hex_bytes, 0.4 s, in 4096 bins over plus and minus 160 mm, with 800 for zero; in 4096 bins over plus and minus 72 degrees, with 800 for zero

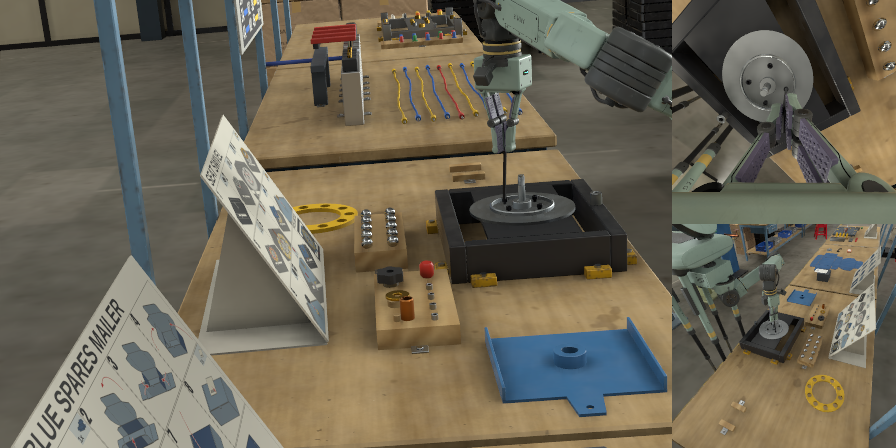R 256 433 1813, 0 100 0, -81 0 58, 4. Base. Camera 614, -3 29 96, 100 9 0

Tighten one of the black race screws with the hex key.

8207EE802802801B34FFF800800800
